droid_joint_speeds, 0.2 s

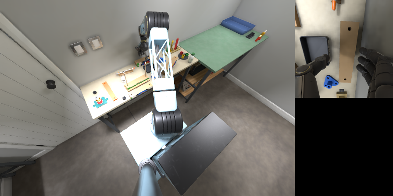R joints 30 58 6 66 -6 56 -19, 825 -387 104, 2 0 -100, 100 -8 2, 87, tips 0 -56 176, 30 54 178, 0 54 178, -30 54 178. Torso joints 681. Base. Camera -5 163 865, 40 -29 -87, -59 -81 0

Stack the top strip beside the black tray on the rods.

[0.00, 0.04, 0.00, -0.04, 0.00, 0.00, -0.01, 0.42, 0.000, 0.000, 0.000, 0.000, 0.000, 0.000, 0.000, 0.000, 0.000, 0.000, 0.000, 0.000, 0.000, 0.000, 0.000, 0.00]
